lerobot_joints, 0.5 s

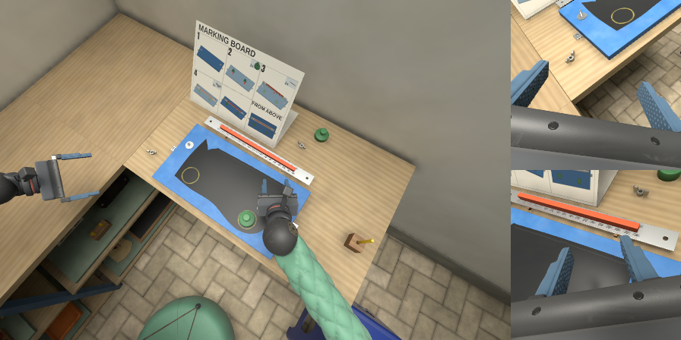R joints 76 27 -79 106 -137 53 44, 838 133 111, 61 55 -56, 67 -74 0, 58. L joints 40 128 -68 136 17 9 -131, 467 579 144, 78 -32 -53, -55 -75 -36, 110. Torso joints 542. Camera 647 24 820, 24 25 -94, 67 -74 -2
{"right_j1.pos": 75.5, "right_j2.pos": 27.4, "right_j3.pos": -78.8, "right_j4.pos": 105.8, "right_j5.pos": -137.2, "right_j6.pos": 52.8, "right_j7.pos": 44.4, "right_grip.pos": 53, "left_j1.pos": 40.2, "left_j2.pos": 128.2, "left_j3.pos": -68.0, "left_j4.pos": 135.8, "left_j5.pos": 16.8, "left_j6.pos": 9.1, "left_j7.pos": -130.8, "left_grip.pos": 100, "t1.pos": 541.5}

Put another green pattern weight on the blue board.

{"right_j1.pos": 76.1, "right_j2.pos": 19.6, "right_j3.pos": -77.4, "right_j4.pos": 85.7, "right_j5.pos": -141.6, "right_j6.pos": 50.1, "right_j7.pos": 46.0, "right_grip.pos": 53, "left_j1.pos": 40.3, "left_j2.pos": 128.3, "left_j3.pos": -68.1, "left_j4.pos": 135.9, "left_j5.pos": 16.8, "left_j6.pos": 9.2, "left_j7.pos": -130.8, "left_grip.pos": 100, "t1.pos": 541.4}
